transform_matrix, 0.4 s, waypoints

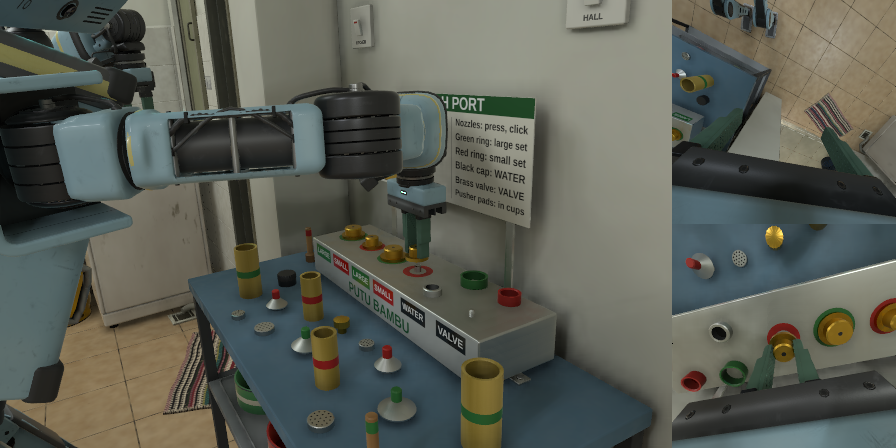R 583 -317 129, 0 -1 -100, 25 97 -1, 27. L 362 300 347, 0 1 -100, 0 100 1, 110. Base. Camera -89 -898 463, 61 73 -30, 75 -66 -7
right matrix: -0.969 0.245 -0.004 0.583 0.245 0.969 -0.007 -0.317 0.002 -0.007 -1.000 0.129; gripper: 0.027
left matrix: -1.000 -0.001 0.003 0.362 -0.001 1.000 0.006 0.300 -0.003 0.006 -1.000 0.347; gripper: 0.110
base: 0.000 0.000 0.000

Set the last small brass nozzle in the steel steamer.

right matrix: -0.969 0.246 -0.003 0.582 0.246 0.969 -0.006 -0.317 0.001 -0.007 -1.000 0.127; gripper: 0.000
left matrix: -1.000 -0.002 0.000 0.362 -0.002 1.000 -0.001 0.300 0.000 -0.001 -1.000 0.346
